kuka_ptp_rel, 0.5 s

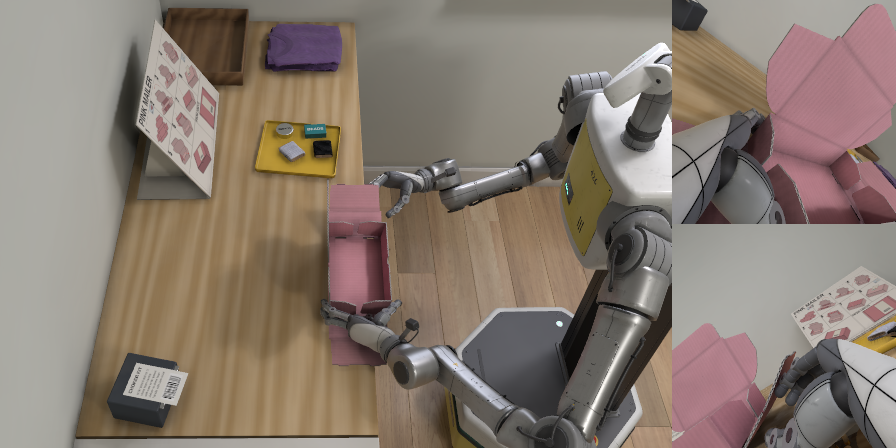R joints -13 25 -19 108 -21 10 106, 525 -195 816, 48 86 -17, 84 -40 37, 34, tips 14 25 134, 25 76 135, 6 76 135, -11 77 131. L joints 28 54 -62 107 34 1 102, 581 88 811, -10 -96 -26, -99 8 7, 104, tips 7 23 128, 24 -147 107, 7 -144 111, -11 -31 80. Torso joints 659. Base. Camera 727 1115 2292, -4 -65 -76, -100 3 3

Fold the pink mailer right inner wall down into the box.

R: PTP_REL {A1 9.79, A2 11.21, A3 -3.02, A4 -5.17, A5 -9.47, A6 11.29, A7 -7.92}
R: GRIP(34.7)
